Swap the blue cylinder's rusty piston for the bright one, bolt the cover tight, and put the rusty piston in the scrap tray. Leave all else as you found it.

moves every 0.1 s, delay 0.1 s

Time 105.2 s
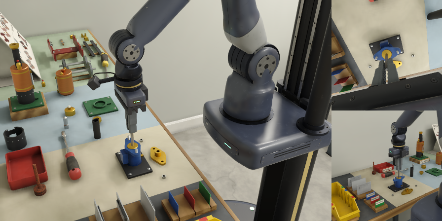C531 R479634448500600500459500591007e532514473

R500516501
R501513501
R501509500
R500506500
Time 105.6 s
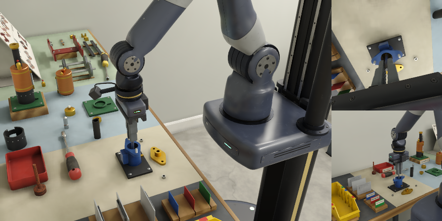C531 R479641448500600500459500591007e527516471

hold
hold
hold
R501500501500500500519
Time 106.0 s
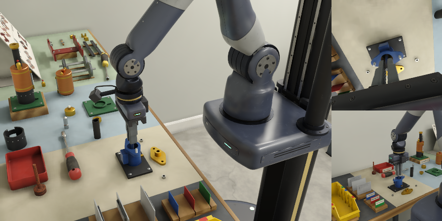C531 R479642448500600500459500591007e526517470

hold
hold
hold
hold
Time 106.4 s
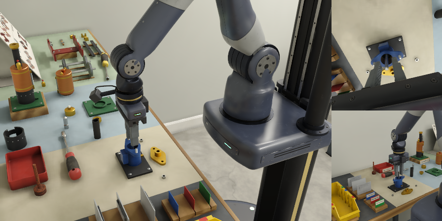C531 R479643448500600500459500591026e526517470

hold
R500486500
R502473501500500500508
R512471506
R523479511
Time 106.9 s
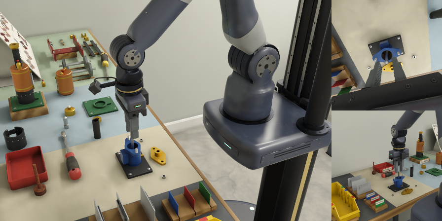C531 R480635448500600500459500591031e530514472

R532492515
R535506516
R527523513
R518535508
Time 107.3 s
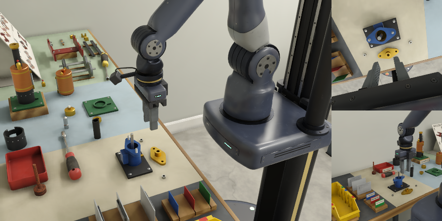C531 R493634455500600500459500591034e541510477

R508538504
R503533501
R500519501
hold
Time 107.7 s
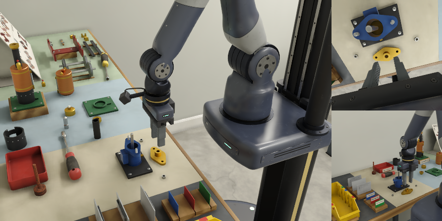C531 R496649456500600500459500591034e531514472

hold
hold
R500513500
R500525499
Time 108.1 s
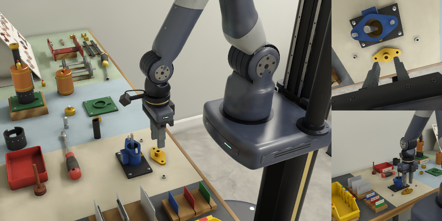C531 R496650456500600500459500591034e529515472

R500524499
R500516500
R501508501
hold
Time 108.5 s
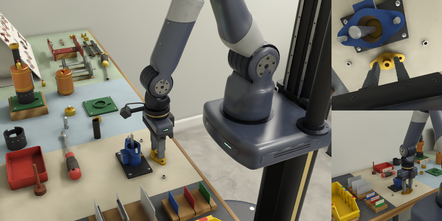C531 R496660456500600500459500591034e520520467

R501500501
R500500501500500500466
hold
hold
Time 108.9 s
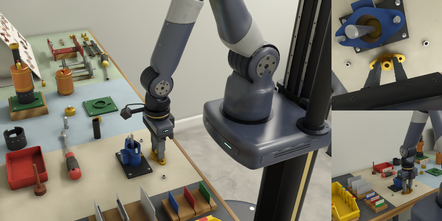C531 R496660456500600500459500591024e519521467

hold
hold
hold
R501482500
R501465500
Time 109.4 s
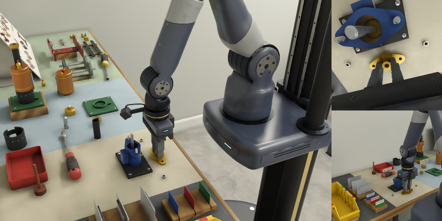C531 R496659456500600500459500591019e519521467

R501453501
R499450500
R492451497
R483457493
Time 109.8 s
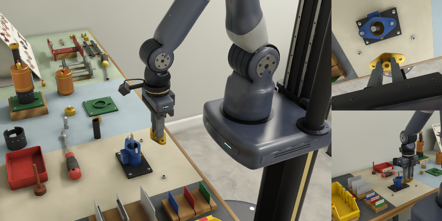C531 R496639456500600500459500591019e537511475

R470473488
R462489485
R467503487
R478508492
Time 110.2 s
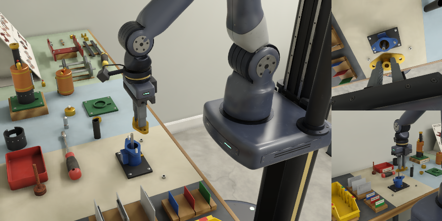C531 R483630450501600500459500591019e539511476

R490506496
hold
hold
hold
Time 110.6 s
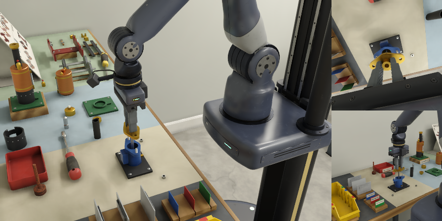C531 R479632448500600500459500591019e533513473

R500502501
R500505501
R500507501
R500507500
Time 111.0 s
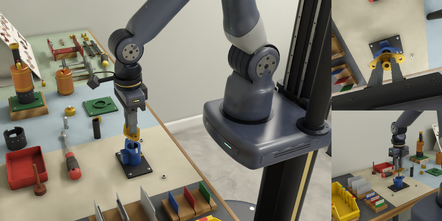C531 R479634448500600500459500591019e532513473

R501510500
R501512501
R500512501
R500509501
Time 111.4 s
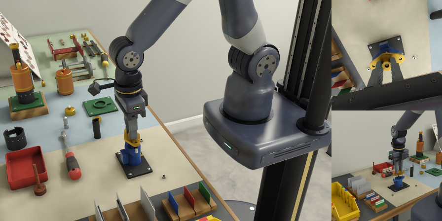C531 R479638448500600500459500591019e529515472

R500507501
R501506501
R501507500
R500507500
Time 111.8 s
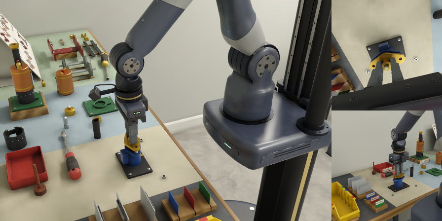C531 R479642448500600500459500591019e526516470

R500505501
R500503501
hold
hold
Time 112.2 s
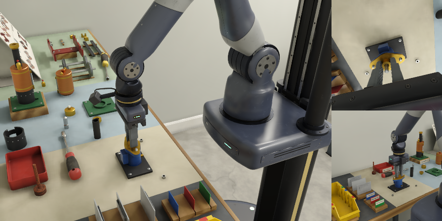C531 R479644448500600500459500591019e524517470

R501500501500500500510
R501500501500500500508
hold
R500500500
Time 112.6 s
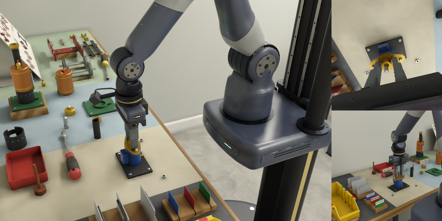C531 R479644448500600500459500591027e524518470

hold
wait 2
R500481501
R503465499500500500495
R516468490
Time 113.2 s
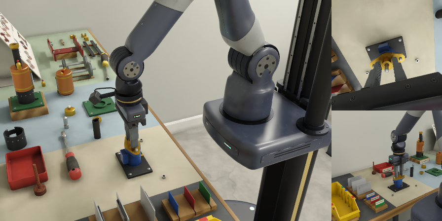C531 R479642448500600500459500591027e526516470

R530482480
R539494474
R541505473
R534523478
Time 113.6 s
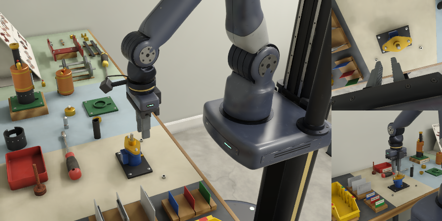C531 R490633441500600500459500591022e538512471

R524538484
R512543492
R504540498
R501525501
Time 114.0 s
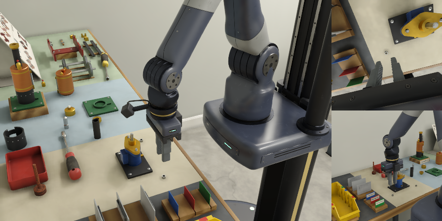C531 R501646433500600501459499591022e534515462

hold
hold
hold
R499511501
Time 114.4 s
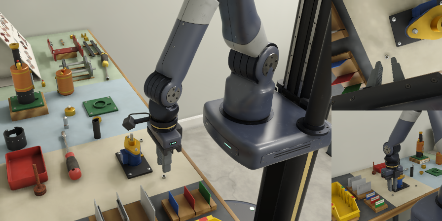C531 R501653433500600500459500591022e529518458

R499521501
R500521501
R500515501
R501507501
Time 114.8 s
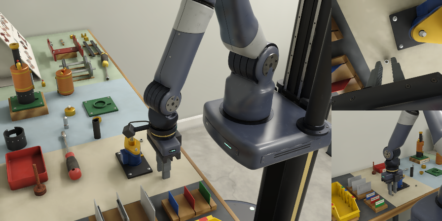C531 R501660433501600500459500591022e524522454

R500502501
hold
R500499501500501500478
hold
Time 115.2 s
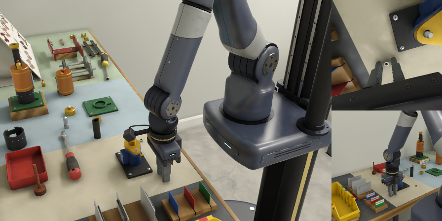C531 R501662434500600500459500591022e523524453

hold
hold
hold
hold
R500485500499493500500
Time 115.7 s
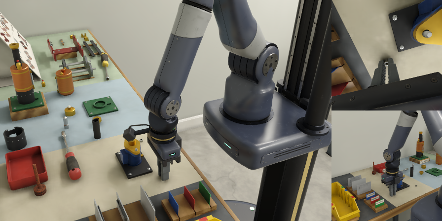C531 R501661434500600500460500591009e523524453

R500470500499483500500
R501469501500469500500
R500474501500457500500
R500476501500451500500
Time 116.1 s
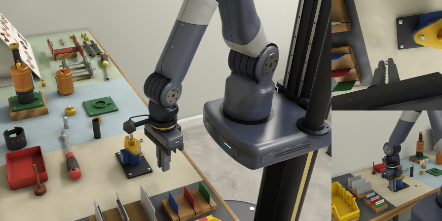C531 R501652433500600500438500578009e530518459

R500477501500450500500
R498478502500450500500
R495478502500450500500
R492480504500450500500
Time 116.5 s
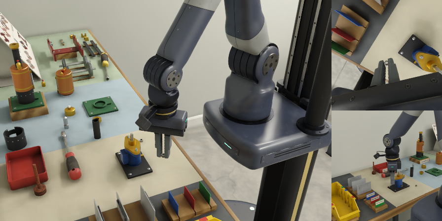C531 R500642434500600500401500515009e537514465

R489482506500449499500
R485487507500451499500
R481491508500450500500
R480496509500450500500
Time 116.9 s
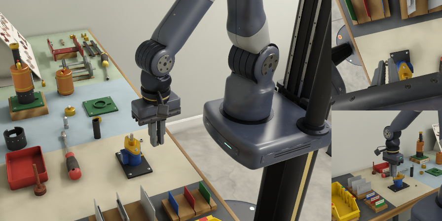C531 R495634436501600500417501444009e539512469

R479499510499450500500
R479502510499450500500
R481505509500451500500
R487511506500455500500
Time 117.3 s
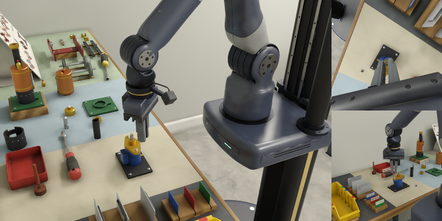C531 R486634439500600500477500403009e535513470

R493515503499465501500
R497511502500479501500
hold
hold
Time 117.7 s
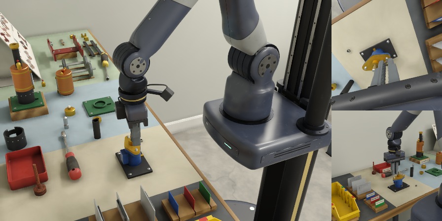C531 R482639441500600500529500404009e529515468

hold
R501504501
R502508501
R502508500
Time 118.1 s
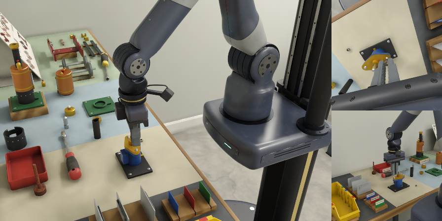C531 R482640441500600501529501404009e529516468

R501506500
R500505501
R500505501
hold
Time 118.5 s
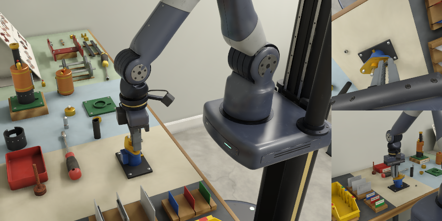C531 R483643441500600500529501404009e527517467

hold
R501502501500522500500
R501502501500544500500
R501502501500552500500
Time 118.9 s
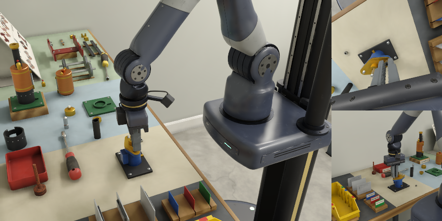C531 R483643441500600500517500402009e527517467

R501502501500553500500
R501502501500554500500
R501502501500554500500
R501502501500553499500
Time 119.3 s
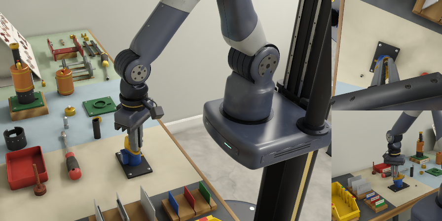C531 R483643441500600500443500418009e527517467

R501502501500553499500
R501502501501553500500
R501502501501554500500
R501502501500552500500
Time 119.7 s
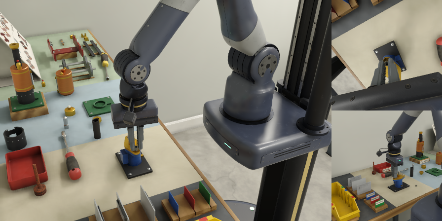C531 R482643441500600500401500483009e527517467

R501502501500553500500
R501502501500553499500
R502502501500554499500
R502502501500553500500
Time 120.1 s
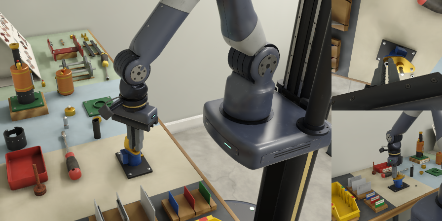C531 R482643441500600500418500557009e527517467

R502502501500553500500
R502502501500554500500
R502502501500554499500
R502502501500553499500
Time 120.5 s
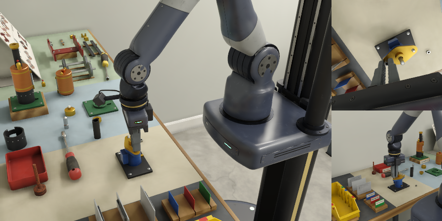C531 R482643441499600500483500599009e527517467

R502502501500553500500
R502502501500554500500
R502502500500553499500
R502502500500553499500
